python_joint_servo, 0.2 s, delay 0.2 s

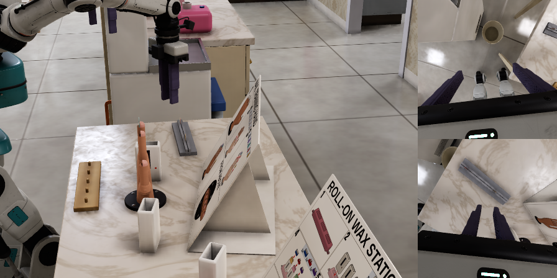R joints -31 122 19 100 -65 71 17, 426 -424 154, -1 -1 -100, 4 -100 1, 30. L joints 116 10 -94 81 115 -94 72, 441 -4 276, 0 0 -100, 0 -100 0, 128. Torso joints 346. Base. Camera -471 -1866 802, 53 74 -42, 81 -59 -1
right.servo_j([-0.543, 2.126, 0.326, 1.752, -1.139, 1.244, 0.302])
right.gripper.move(0.030)
left.servo_j([2.021, 0.167, -1.641, 1.415, 2.007, -1.647, 1.250])
left.gripper.move(0.128)
torso.move(0.346)
base.move(0.000, 0.000, 0.000)

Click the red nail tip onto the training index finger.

right.servo_j([-0.914, 2.338, 0.553, 1.591, -1.093, 1.104, -0.194])
left.servo_j([2.020, 0.168, -1.641, 1.414, 2.008, -1.647, 1.249])
